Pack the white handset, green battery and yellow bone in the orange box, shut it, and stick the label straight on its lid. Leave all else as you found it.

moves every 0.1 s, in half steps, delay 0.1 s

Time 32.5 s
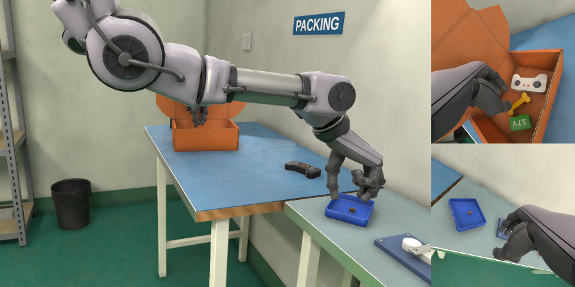C517 R570571404500600500600500508039t515520625i523574625m505574625r489540566l473537560e473506366 L489573562499600499455499411023t515473625i522435625m505434625r489460565l473462558e406500510

Rt501512498i500495499m500495499r500500498l500500498 L506460438480530510500
Rt500502500i500498500m500499500r500500499l500501500 L507472416473540514500
Rt500505499i500496499m500497499l500501500 L507484404467546515500
Rt499496500i500501500m500502500r500500501l500500501 L509492399466548514500
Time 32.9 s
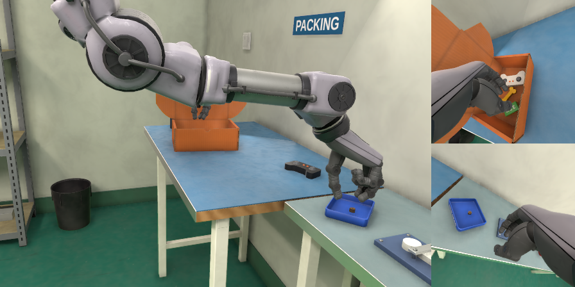C517 R570571404500600500600500508029t516526624i523570625m505570625r489540565l473538559e473506366 L490565548490598486437482425023t515472625i522435625m505434625r489460566l473462559e401491518

Rt499497500 L509494399468550513500
L508494402469552507500
L504494414469550500500m500501500
L500496423469550491500
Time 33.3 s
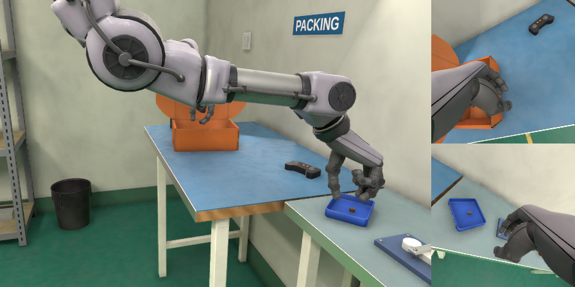C517 R570571404500600500600500508033t515523624i523571625m505571625r489540566l473538560e473506366 L490563527475592471418464456023t515472625i522435625m505434625r489460566l473462559e402490520

L498496431471550483500
L497498434470550478500
L499498440471548475500
L497498441472548473500
